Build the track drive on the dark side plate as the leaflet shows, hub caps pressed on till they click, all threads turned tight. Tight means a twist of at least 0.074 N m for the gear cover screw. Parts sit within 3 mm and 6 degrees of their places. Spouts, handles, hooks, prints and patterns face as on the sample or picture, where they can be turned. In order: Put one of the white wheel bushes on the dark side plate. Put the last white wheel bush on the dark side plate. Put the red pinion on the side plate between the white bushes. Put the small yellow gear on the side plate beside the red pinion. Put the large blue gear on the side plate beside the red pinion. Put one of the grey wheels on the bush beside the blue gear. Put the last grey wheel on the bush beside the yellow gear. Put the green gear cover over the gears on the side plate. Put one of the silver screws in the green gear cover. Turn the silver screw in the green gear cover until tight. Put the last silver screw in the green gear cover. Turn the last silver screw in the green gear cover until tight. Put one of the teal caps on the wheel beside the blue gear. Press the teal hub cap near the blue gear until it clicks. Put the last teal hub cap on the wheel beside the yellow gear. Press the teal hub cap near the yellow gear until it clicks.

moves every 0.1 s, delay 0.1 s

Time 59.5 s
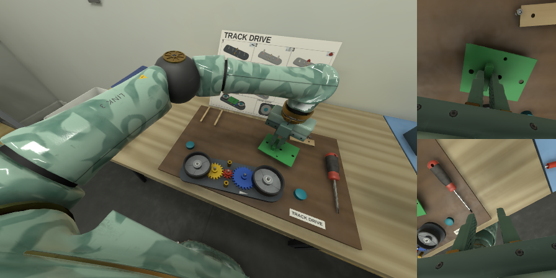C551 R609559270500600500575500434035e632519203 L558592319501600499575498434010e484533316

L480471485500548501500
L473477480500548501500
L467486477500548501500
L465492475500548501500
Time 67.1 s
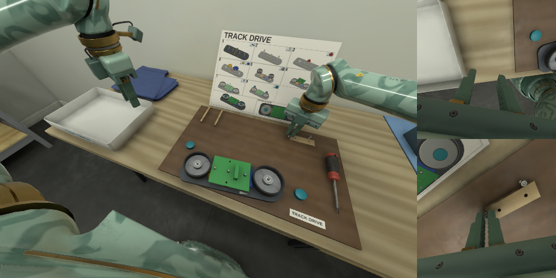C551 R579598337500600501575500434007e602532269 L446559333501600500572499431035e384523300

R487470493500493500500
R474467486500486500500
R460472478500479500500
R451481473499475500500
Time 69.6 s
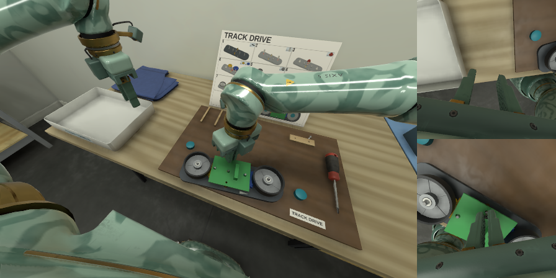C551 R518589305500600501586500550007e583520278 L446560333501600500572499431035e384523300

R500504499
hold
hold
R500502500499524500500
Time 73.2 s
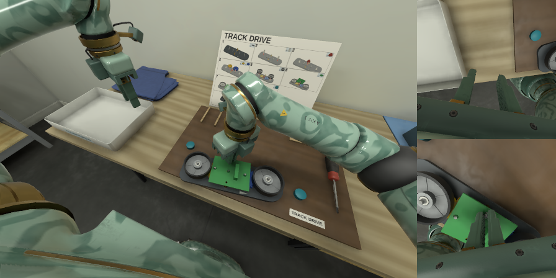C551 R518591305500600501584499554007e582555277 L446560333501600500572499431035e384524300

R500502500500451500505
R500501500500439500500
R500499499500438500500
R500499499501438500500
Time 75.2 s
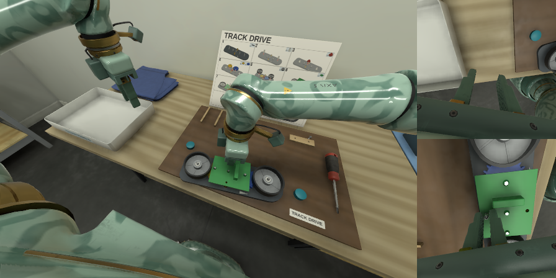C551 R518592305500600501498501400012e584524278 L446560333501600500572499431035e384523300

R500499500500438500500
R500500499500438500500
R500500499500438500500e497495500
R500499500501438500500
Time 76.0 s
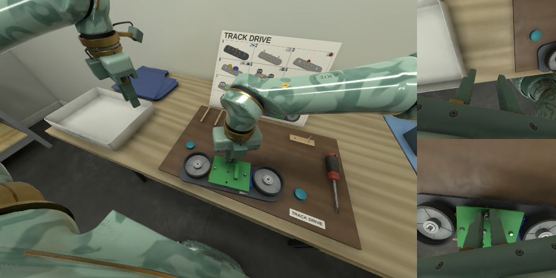C551 R518592305500600501598500520012e582517277 L446560333501600500572499431035e384523300

R500499500500486500500
hold
hold
R500499499500524500488
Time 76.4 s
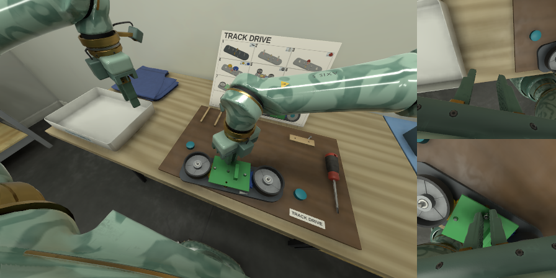C551 R518592305500600501586500551012e581516277 L446560333501600500572499431035e384523300

R500498499500548500500
R500499499500560500500
R500499499500560500500
R500498499500560500500e504510501
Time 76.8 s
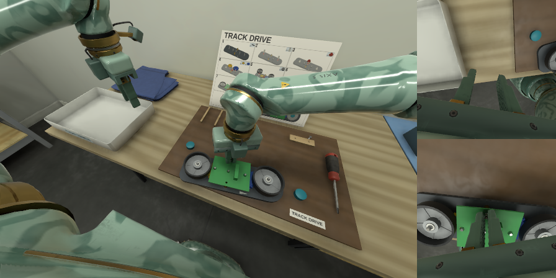C551 R518592305500600501600500499007e581517277 L446560333501600500572499431035e384523300

R500498499500560500500
R500499499500561501500
R500499499500561501500
R500499499500560500500
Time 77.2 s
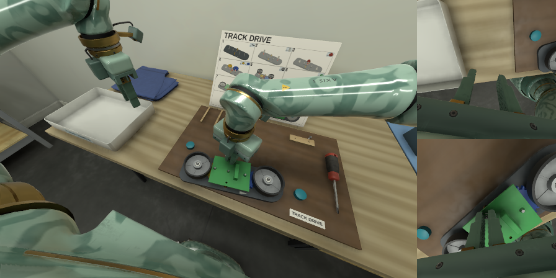C551 R518592305500600501564501423007e583521278 L446560333501600500572499431035e384523300

R500499499499561500500
R500498499500561501500
R500498499500560501500
R500499499500560500500
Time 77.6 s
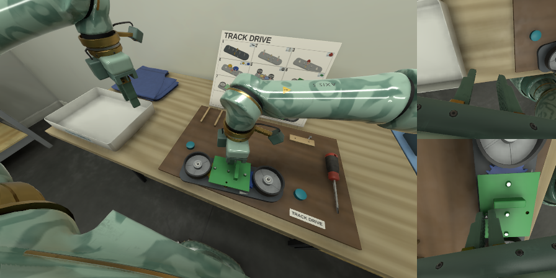C551 R518592305500600501482501402007e584525278 L446560333501600500572499431035e384523300

R500499499499560500500
R500499499499561500500e502515501
R500499499500560500500
R500498499500560500500
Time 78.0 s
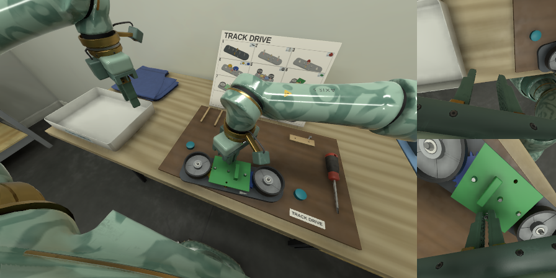C551 R518592305500600501414501450007e585530278 L446560333501600500572499431035e384523300

R499498499500560500500
R499499499500561501500
R499499499500561501500
R500499499499560501500
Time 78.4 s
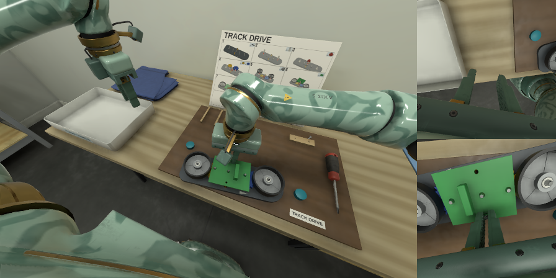C551 R518592305500600501406500533007e585535279 L446559333501600500572499431035e384523300

R500499499499560501500e499519499
R500499499500560500500
R499498499500560500500
R499499499499560501500
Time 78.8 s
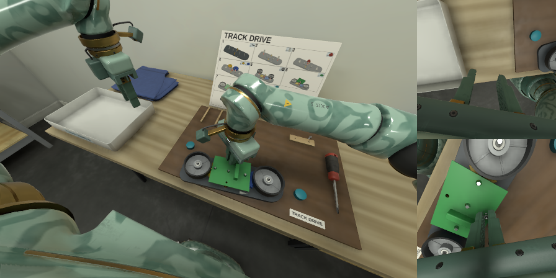C551 R518592305500600501464499593007e585543278 L446560333501600500572499431035e384523300

R499499499499560501500
R499499499500561501500
R499499499500557500500
R499498499500536500500
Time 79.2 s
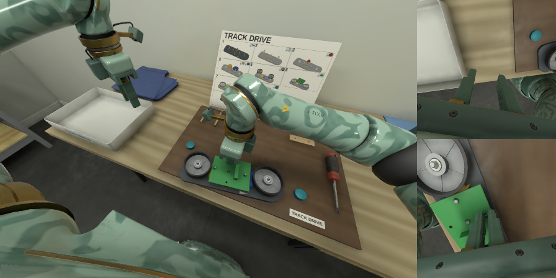C551 R518592305500600501549499587007e584550278 L446560333501600500572499431035e384523300

hold
R499499499500502501500
hold
hold
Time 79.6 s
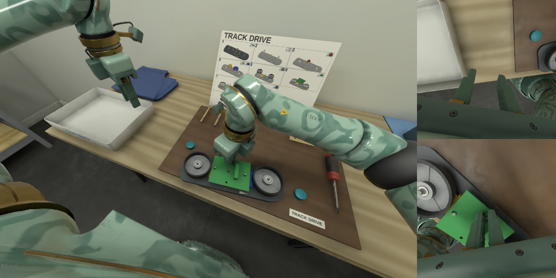C551 R518592305500600501574499567007e583552278 L446560333501600500572499431035e384523300

R499498499500475500510e501495501
R499498499500451500505
R499499499500439500500
R500500499500438499500
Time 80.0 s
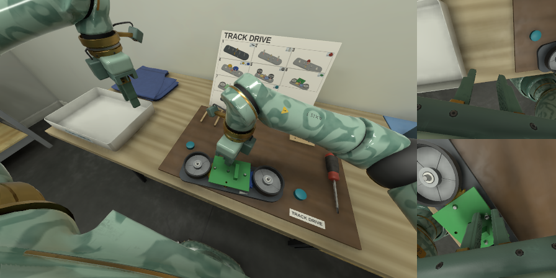C551 R517592305500600501548499588015e583550278 L446560333501600500572499431035e384523300

R501500500501438500500
R501499500501439500500
R500499499500439500500
R500499499500439499500e500485501
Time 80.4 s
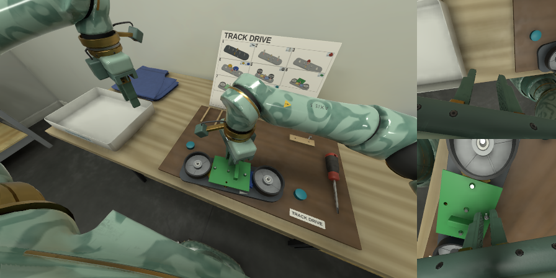C551 R518592305500600501462499592012e585542278 L446560333501600500572499431035e384523300

R500499500500439500500
R500500500500439500500
R500499500501439500500
R500499499501438500500
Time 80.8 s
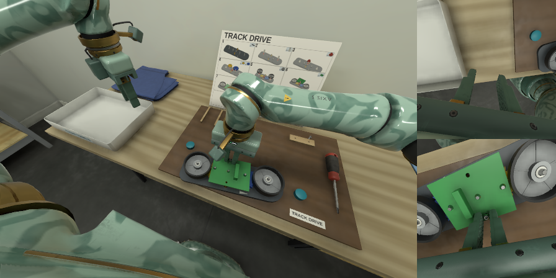C551 R518592305500600501405500530012e585535279 L446560333501600500572499431035e384523300

R500499499500438500500
R500500499500439500500
R500500500500439500500
R500499499500439500500
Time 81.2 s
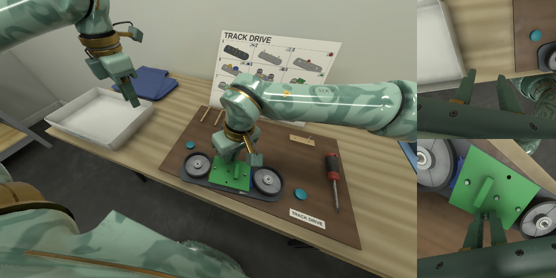C551 R517592304500600501416500445012e584529278 L446560333501600500572499431035e384523300

R500499499500439500500e499491499
R500499499501438500500
R500500500501438500500
R500500500500439500500
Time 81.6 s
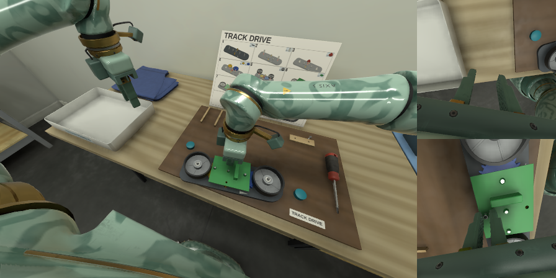C551 R518592305500600501489501401012e584525278 L446560333501600500572499431035e384523300

R500500500500439500500
R500499499500439500500
R500499499500438500500
R500499499500439500500
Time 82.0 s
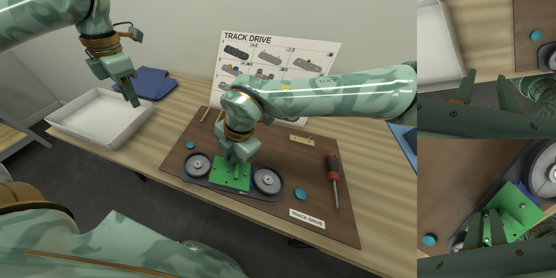C551 R518592305500600501570501429012e582520278 L446560333501600500572499431035e384523300

R500500500500439500500
R500500500501438500500
R500499499501438500500
R500499499500443499500
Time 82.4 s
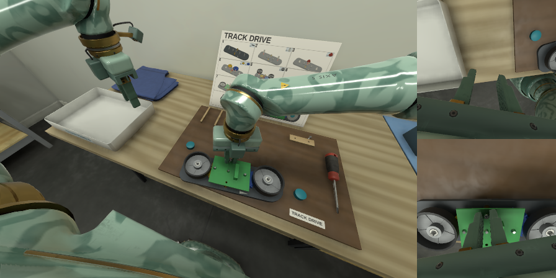C551 R518592305500600501600500509012e581517277 L446560333501600500572499431035e384523300

R500499500500463499500
hold
hold
hold
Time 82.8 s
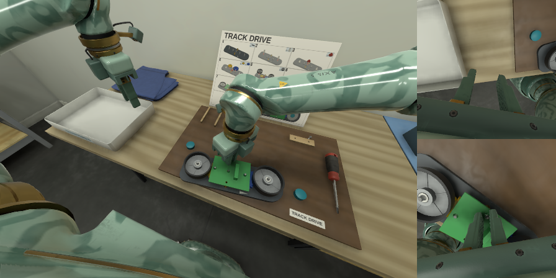C551 R518592305500600501580499560012e580515277 L446560333501600500572499431035e384524300

R500499499500524500488e503507501
R500499499500549500500
R501499499500560501500
R500499499500561500500
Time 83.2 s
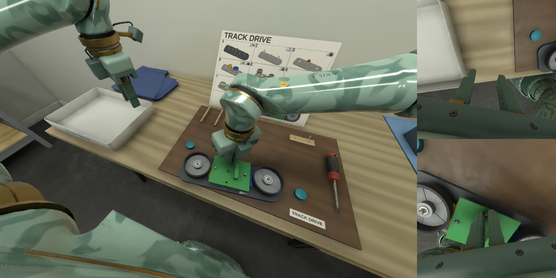C551 R517591305500600501595499530007e581517277 L446560333501600500572499431035e384523300

R501499499500561500500
R500499499500561500500
R501499499500561501500
R501499499500562501500
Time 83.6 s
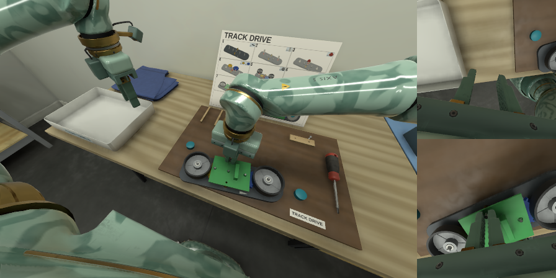C551 R518592304501600501584500447007e582519278 L446560333501600500572499431035e384523300

R501499499499562500500
R500499499499561500500
R500499499500561500500
R500499499500561500500
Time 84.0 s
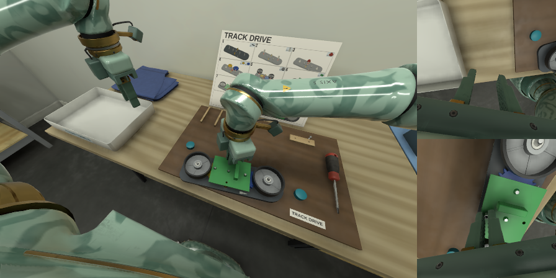C551 R518592305500600501512501401007e583523278 L446560333501600500572499431035e384523300

R500499499500561500500
R500499499500561500500e503515501
R500499499500561501500
R500499499500561501500
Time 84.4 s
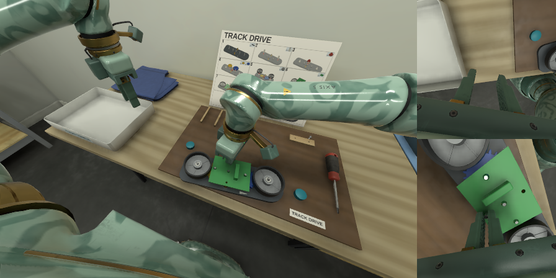C551 R518592305500600501432501427007e584527278 L446560333501600500572499431035e384523300

R500499499499561500500
R500499499499562500500
R500499499500561500500
R500499499500561501500
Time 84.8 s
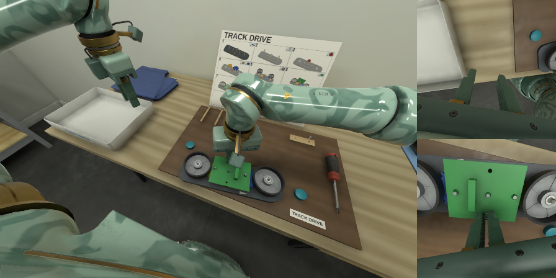C551 R518592304500600501400500506007e585533278 L446559333501600500572499431035e384523300

R500499499500561501500
R499499499499561501500
R499499499499561500500e498519499
R499499499500561500500
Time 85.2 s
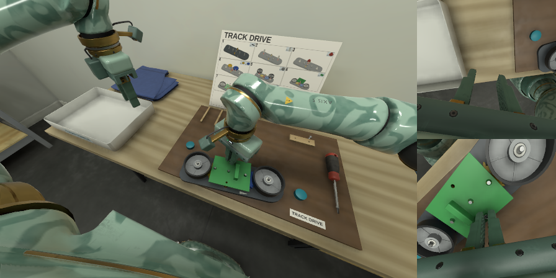C551 R518592304500600501441499581007e585539278 L446559333501600500572499431035e384523300

R499499499500561500500
R499499499500561501500
R499499499500561501500
R499499499500557501500
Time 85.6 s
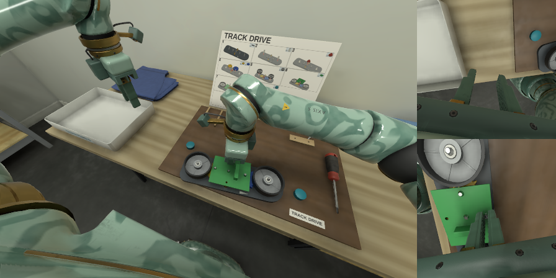C551 R518592305501600501525499597007e584547278 L446560333501600500572499431035e384524300

R499499499500537501500
hold
hold
hold
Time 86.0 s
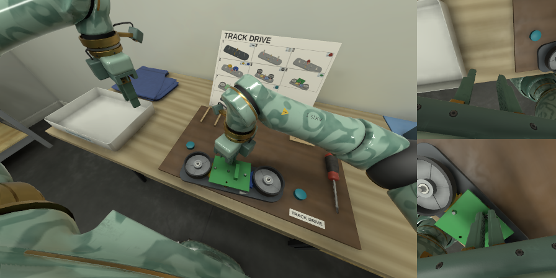C551 R518592305500600501571499570007e583552277 L446560333501600500572499431035e384524300

R499499500500475500510
R499499500500451500505
R499499500500440500500
R500499499500439500500
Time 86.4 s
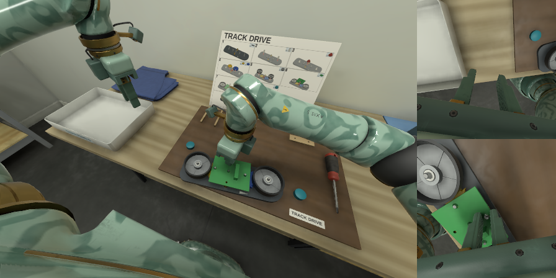C551 R518592305500600501545499589012e584549278 L446560333501600500572499431035e384524300

R500500499500439500500e501485502
R500500499501439499500
R500500500501439500500
R500499500500439500500
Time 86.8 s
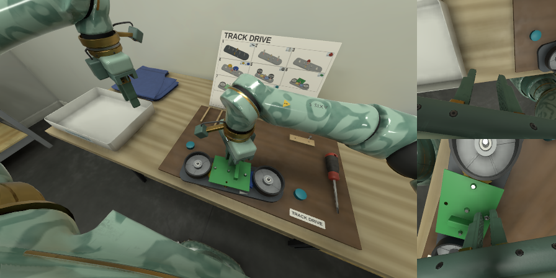C551 R517592304500600501460499592012e585542279 L446560333501600500572499431035e384523300

R500499499500439500500
R500499499501439500500
R501499499501439500500
R501499499500439500500
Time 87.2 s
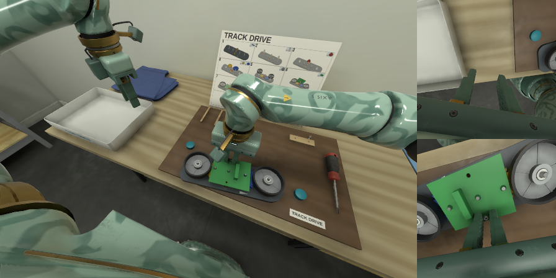C551 R517592305500600501404500527012e585534279 L446560333501600500572499431035e384523300

R500499500500439500500e498489500
R499500500500439500500
R500500499500439500500
R500499499501439500500
